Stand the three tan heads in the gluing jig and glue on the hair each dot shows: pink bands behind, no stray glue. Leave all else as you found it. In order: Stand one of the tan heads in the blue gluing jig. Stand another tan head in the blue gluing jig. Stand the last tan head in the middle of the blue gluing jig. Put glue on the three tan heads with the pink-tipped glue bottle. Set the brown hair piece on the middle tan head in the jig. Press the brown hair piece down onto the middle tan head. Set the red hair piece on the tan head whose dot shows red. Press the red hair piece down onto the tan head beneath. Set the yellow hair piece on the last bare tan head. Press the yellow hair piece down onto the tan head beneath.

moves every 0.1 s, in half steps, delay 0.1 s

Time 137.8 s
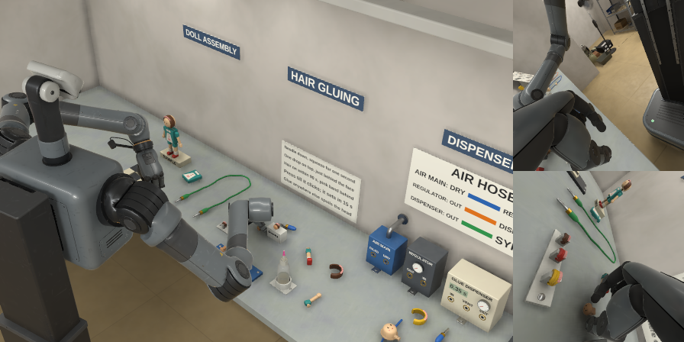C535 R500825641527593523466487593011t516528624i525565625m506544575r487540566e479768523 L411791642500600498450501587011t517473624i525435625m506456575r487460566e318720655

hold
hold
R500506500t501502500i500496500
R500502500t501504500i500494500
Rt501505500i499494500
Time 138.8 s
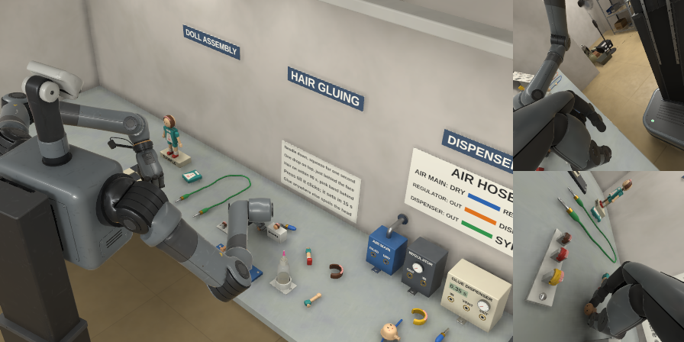C535 R500825641527593523465487593000t516534624i524556626m506544575r487540566e479768523 L411791642500600498450501587011t517473624i525435625m506456575r487460566e318720655

Rt501507498i499493497m500500497r500500498
Rr500500497
Rm500500497
Rt502505499m500500497r500500497
Rm500500497
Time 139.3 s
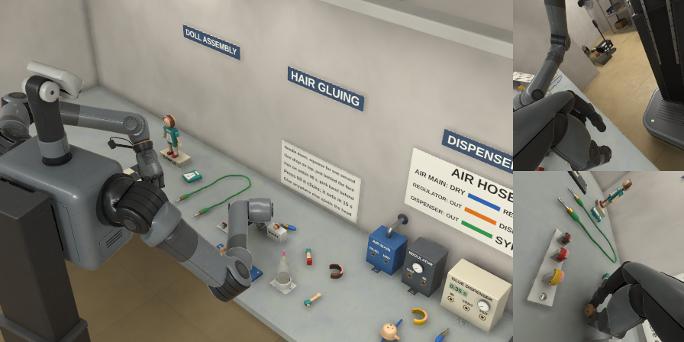C535 R500825641527593523465487593000t516535624i524555625m506544572r487540564e479768523 L411791642500600498450501587011t517473624i525435625m506456575r487460566e318720655

Rr500501498
R502498499
R502490499
R500478500
R499458498
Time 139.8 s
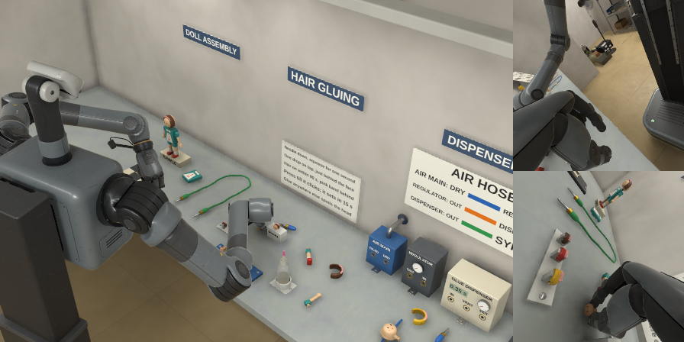C535 R500823641527593523465487593000t516534624i524554625m506544569r487541561e480768523 L411791642500600498450501587011t517473624i525435625m506456575r487460566e318720655

R494444490
R480442463500498500500
R464450433
R456466412501496502500e486488408
R449482402501494502500
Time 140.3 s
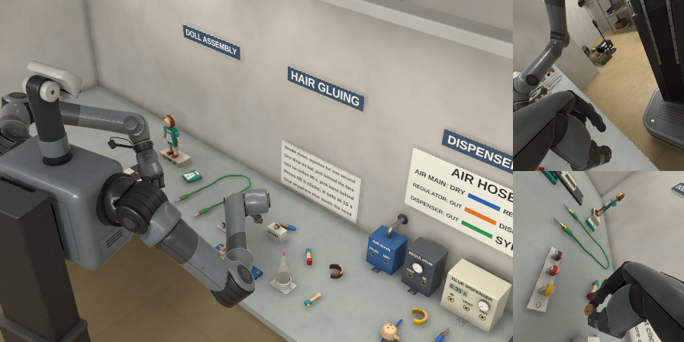C535 R495810631527593524464487593000t516534624i524554625m506544569r487541561e480764508 L411791642500600498450501587011t517473624i525435625m506456575r487460566e318720655

R447492399t501507498
R448496400498496501500m500500499r500500499
R453504412498496501500t502508498i500493498m500500498
R461512425501496502500t502508498i499492498r500501498
R474524450i499492497m500500498r500501498
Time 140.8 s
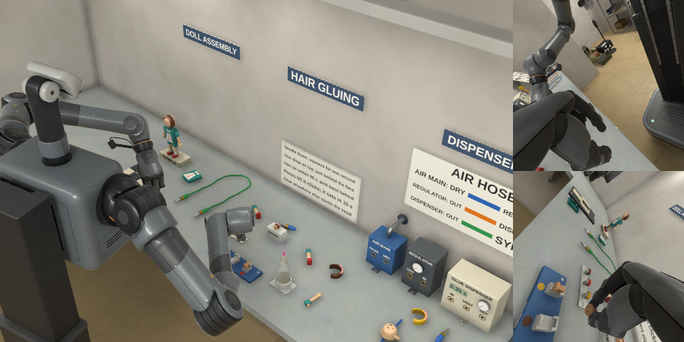C535 R482808606526593525461486591000t516535624i524555625m506544568r487541561e472756483 L411791642500600498450501587011t517473624i525435625m506456575r487460566e318720655

R486534473498498501500i499491497r500501498
R495530489t502506498i499493497
R498522497t502505499i499495498r500500501
R500512500m500500501
Rm500500502r500499502
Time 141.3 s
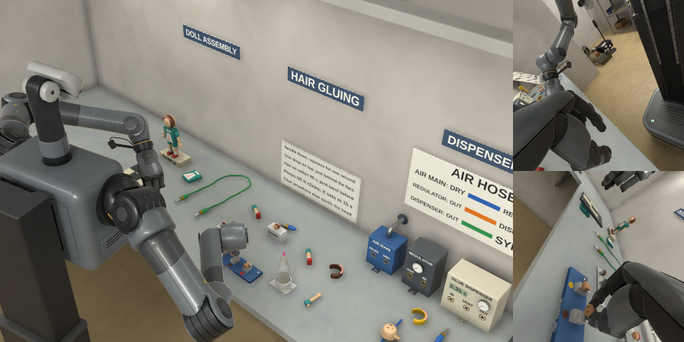C535 R479815600525594525460487591000t516535624i524555625m506544566r487542559e469756481 L411791642500600498450501587011t517473624i525435625m506456575r487460566e318720655

hold
hold
R503504501502502499500
R506512501
R504516500
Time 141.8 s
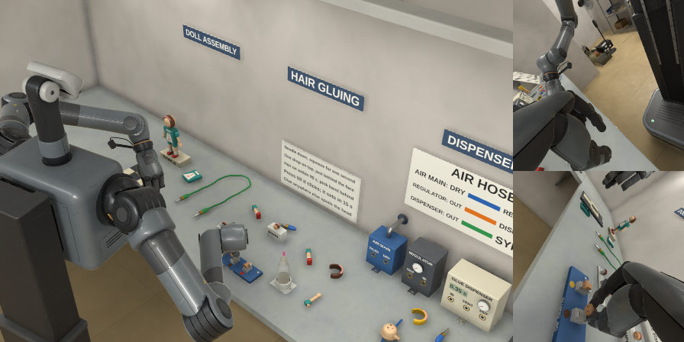C535 R480816600525593525461486591000t516535624i524555625m506544568r487541560e469757481 L411791642500600498450501587011t517473624i525435625m506456575r487460566e318720655

R502514499
hold
R500502500
R500502500
hold
hold
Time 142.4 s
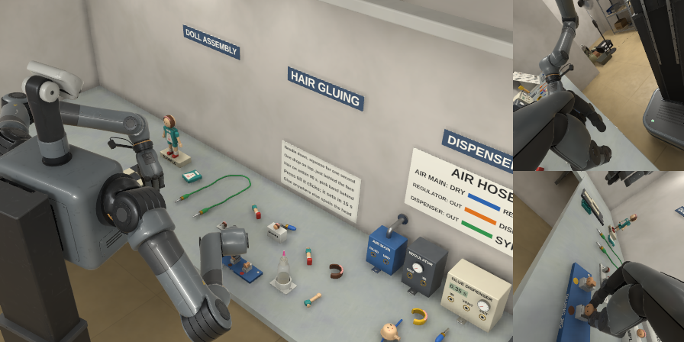C535 R480818600525593525461486591000t516535624i524555625m506544568r487541560e468758481 L411791642500600498450501587011t517473624i525435625m506456575r487460566e318720655

hold
Rt501503499i500497499
Rt500501500i500499500
Rt500499500i500501500
Rt500498500i500502500
Rt500498500i500503500
Rt500497500i500504500
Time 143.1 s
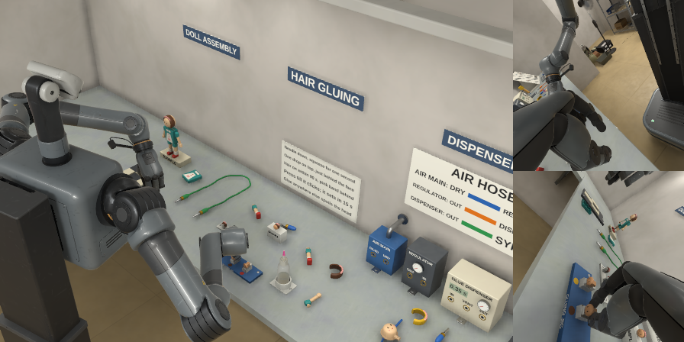C535 R480818600525593525461486591001t515533624i524556625m506544568r487541560e468758481 L411791642500600498450501587011t517473624i525435625m506456575r487460566e318720655

Rt501492500i501511500m500500503r500499502
Rt501495500i501512499m500500504r500499504
Ri501507499m500500505r500499505
Rt501500500i500501500
Rm500500503r500500502
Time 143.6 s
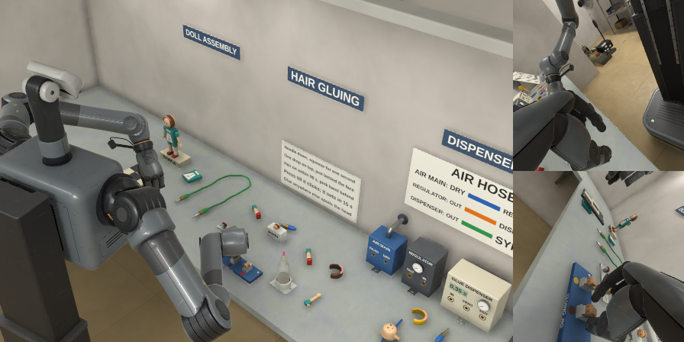C535 R480819600525593525461486591012t516527624i525567624m506544573r487540565e468758481 L411791642500600498450501587011t517473624i525435625m506456575r487460566e318720655

Ri500498500
Rr500500501
Ri500499500
hold
R500494500
R500486500
R500476500e498498497
R500466500e500494496
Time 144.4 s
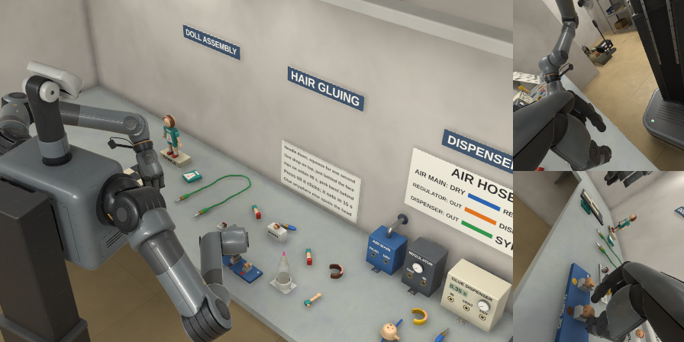C535 R480816600525593525461486591011t517527624i525565625m506544575r487540567e468757481 L411791642500600498450501587011t517473624i525435625m506456575r487460566e318720655

R500448500e509484492
R499428498e518474491
R500414500e523468491
R500410500
R500424500
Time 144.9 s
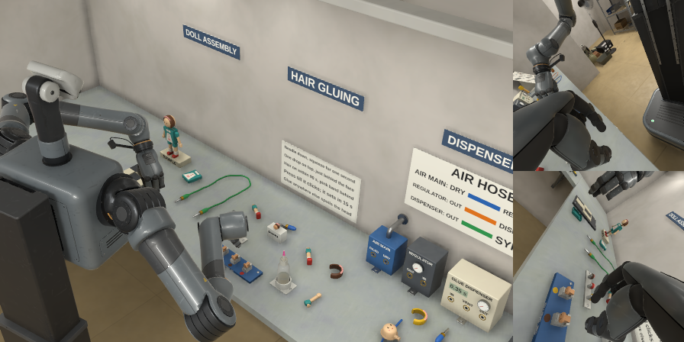C535 R480798600526593526461486591011t517527624i525565625m506544575r487540567e473750479 L411791642500600498450501587011t517473624i525435625m506456575r487460566e318720655

R500452500
R501472502e512486500
R510478501501504497500e546426498
R510478501e580352507
R497484499500498500500e572342522
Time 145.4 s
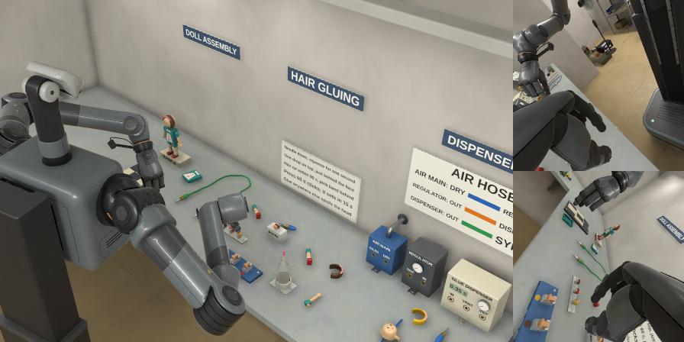C535 R481787600527593525462486592011t517527624i525565625m506544575r487540567e484732479 L411791642500600498450501587011t517473624i525435625m506456575r487460566e318720655

R492492498499496503500e535408518
Re509472506
hold
hold
B500500497
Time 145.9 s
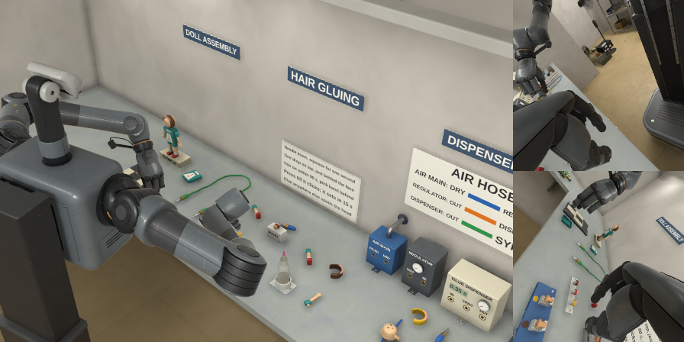C535 R480785600526593525461486591011t517527624i525565625m506544575r487540567e488720481 L411791642500600498450501587011t517473624i525435625m506456575r487460566e318720655

B500500485
B500500466
L502500499 B500500448
R504500495 L505498497 B500500439
B500500438
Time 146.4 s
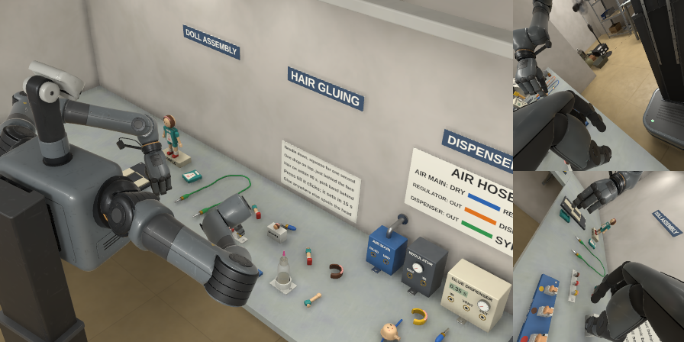C535 R486786589528593522471486595011t517527624i525565625m506544575r487540567e479720467 L422791638500600498460502592011t517473624i525435625m506456575r487460566e334720661

B500500445
B500500459
R497500503 B500500478
R496500504
L497500503
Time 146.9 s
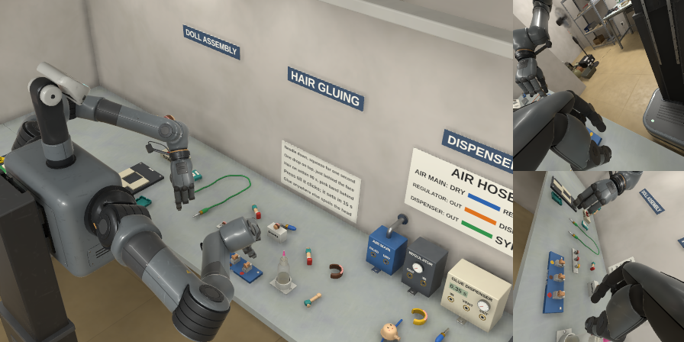C535 R493786570531593518486486598011t517527624i525565625m506544575r487540567e469720453 L437791628499600499475501597011t517473624i525435625m506456575r487460566e350720665

hold
hold
L499500499
hold
R501500501
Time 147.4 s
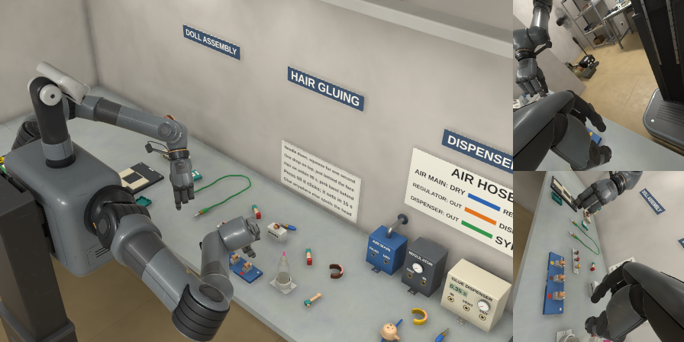C535 R492786571531593518485486598011t517527624i525565625m506544575r487540567e469721454 L436791629499600498474501597011t517473624i525435625m506456575r487460566e349720665

hold
hold
hold
Rt500499500i500502501m500500501
Rt499491501i501512502m500501511
Rt499477501i502523502m500515534
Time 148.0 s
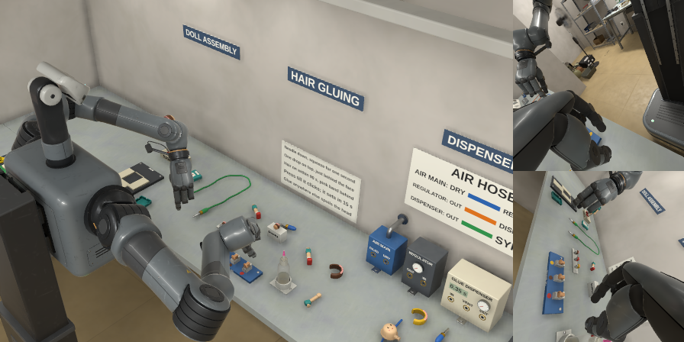C535 R493786571531593518485486598012t517526624i525566626m506544576r487540567e470721454 L436791629499600498474501597011t517473624i525435625m506456575r487460566e349720665

Rt500467499i503534498m500538545
Rt501469497i503527497m500558536
Ri502518497m500544517
Ri501508498m500526502
Rt500497499m500512499
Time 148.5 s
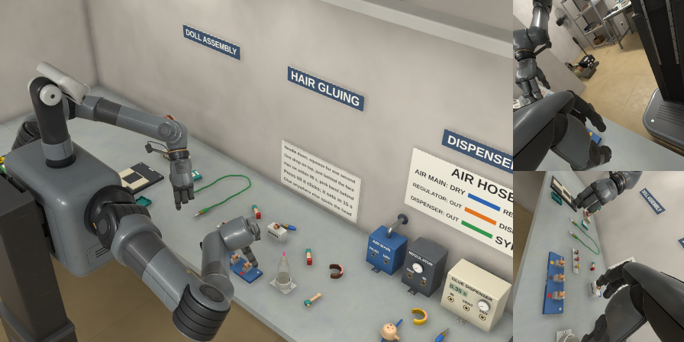C535 R493786571531593518485486598096t517489622i529605624m506598625r487540567e470721454 L437791629499600498474501597011t517473624i525435625m506456575r487460566e349720665

hold
R504502496504504507500t500504501i499494501m500493500 L504506504500492500500
R511504491510512518500t500510501i499489501m500488500 L514518511500478500500
R518506484516520529500t500515501i499489501m500488500 L525530518500464500500
R524508481521526539500t500514501i499488500m500488500 L535536522500454500500
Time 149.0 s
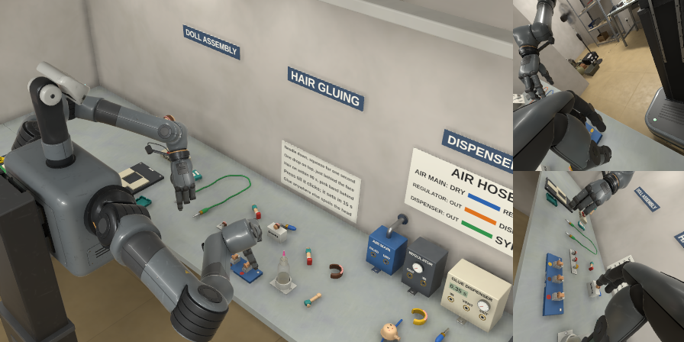C535 R494786570524595521493480598086t517494623i528597625m506596624r487540567e467720452 L439793631499600498464501593011t517473624i525435625m506456575r487460566e349722665

R528512477524528545500t500512500i499488500m500489500 L537540525501448501500
R531512477524530545500t500504500i500497500m500497500r500500499 L540544527501446501500
R531512477524530545500t500502500i500499500m500499500r500501500 L537544527500448500500e507510498
R528512477525530546500t500501500i500499500m500499500 L535540525501450499500
R526514475527530545500t500505500i500496500m500496500r500500499 L532532522501456499500
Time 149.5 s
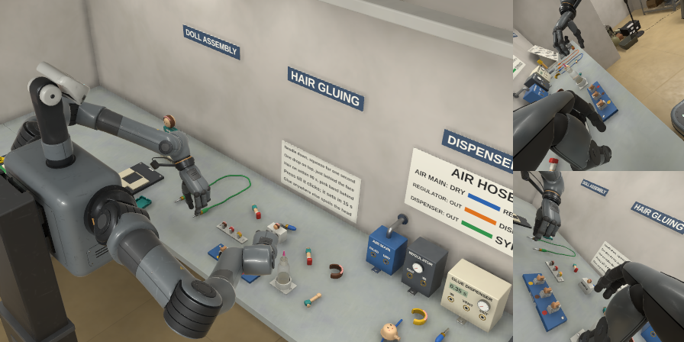C535 R500789564493591540530463588065t517507624i527588625m506587624r487540566e469709453 L449805637498600498425500566011t517473624i525435625m506456575r487460566e351725664

R528514474525530543500t500502500i500499500m500498500r500499500 L525528518501464499500
R528512474525528543500t500502500i500499500m500499500 L519518512501476499500
R526514475528528543500i500499500r500500501 L507508504
R525516474529530542500
R522516474529530542500
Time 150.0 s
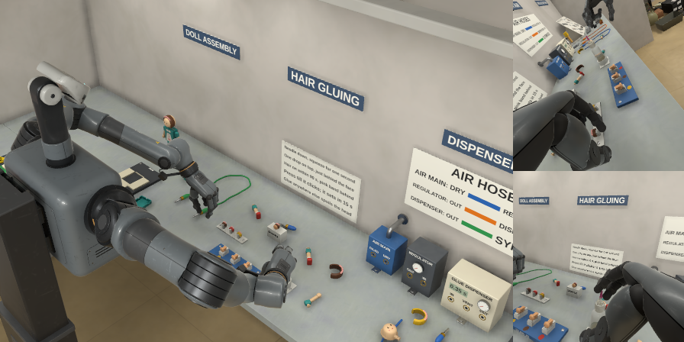C535 R507793559473570566567465565059t517510624i527585625m506584625r487540567e472708456 L454810641499600498412500548011t517473624i525435625m506456575r487460566e352728664

R521516475529528542500
R522516477529528542500
R522518477531530543500
R521518478532530542500
R521526484529530539500 L500500500500498500500
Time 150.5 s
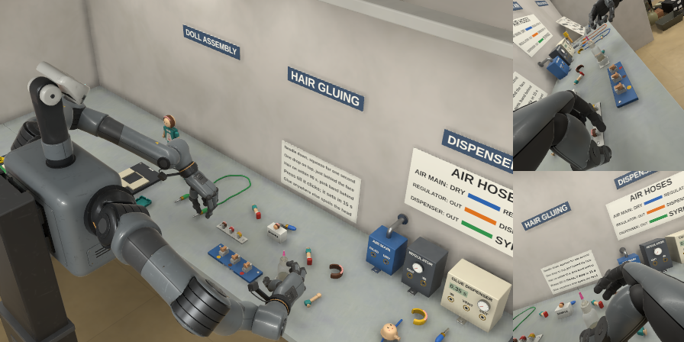C535 R513796553473536589592483535058t517510624i527584625m506584625r487540567e468721453 L454810640499600498412500548011t517473624i525435625m506456575r487460566e351728664

R520542497526526536500
R514552511519520526500
R509556525509510514500
R505544524
R502522513
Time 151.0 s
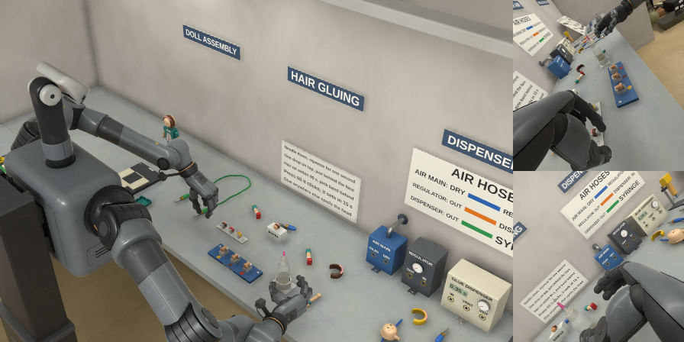C535 R517807555483514598599502517058t517510624i527584625m506584625r487540567e465740456 L454810640499600498412500547011t517473624i525435625m506456575r487460566e351728664

hold
hold
hold
hold
R501504531
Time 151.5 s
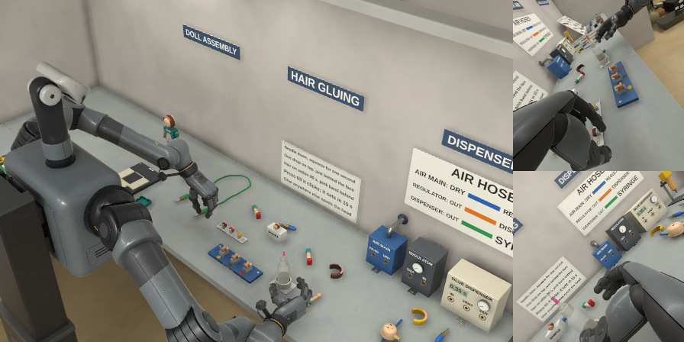C535 R517809556483514598599501516058t517510624i527584625m506584625r487540567e464740456 L454810640499600498412500547011t517473624i525435625m506456575r487460566e351728664

R502508562
R499508571
R496508562e505536527
R494506547e505526521
R495504531e499520513
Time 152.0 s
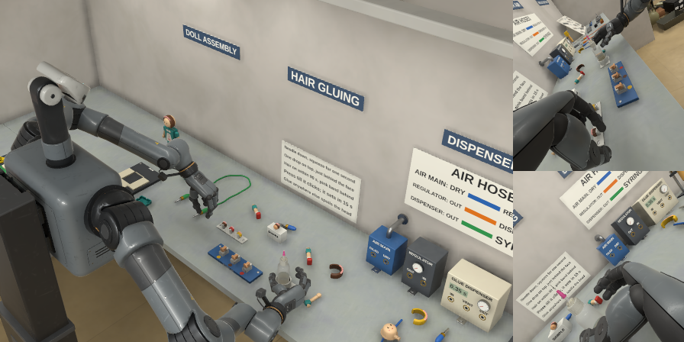C535 R517811571483514598599501517058t517510624i527584625m506584625r487540567e465750462 L454810641499600498412500547011t517473624i525435625m506456575r487460566e351728664

R495504520e497514509
R498502514e500510508
R499500507e499506504
R500500503e499504501 L500500500
Re500502500
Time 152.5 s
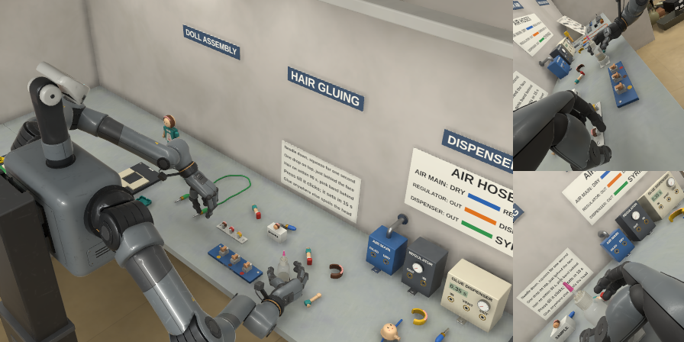C535 R516811575483514598599501517058t517510624i527584625m506584625r487540567e464753464 L454810641499600498412500547011t517473624i525435625m506456575r487460566e351728664

hold
Rt499503500i500498500m500497500
Rt499505500i500495500m500495500
Rm500495500
Rt500504500i500495500m500495500
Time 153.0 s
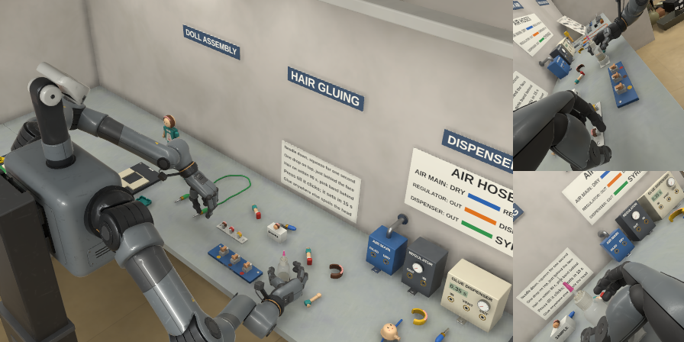C535 R516811575483514598599501517050t516513624i527580625m506580625r487540567e464753464 L454810640499600498412500547011t517473624i525435625m506456575r487460566e351728664

Rt500504500i500495500m500495500
Rt500504500i500495500m500495500
Rt500504500i500495500m500495500
Rt500504500i499494500m500495500
Rt500504500i499494500m500495500
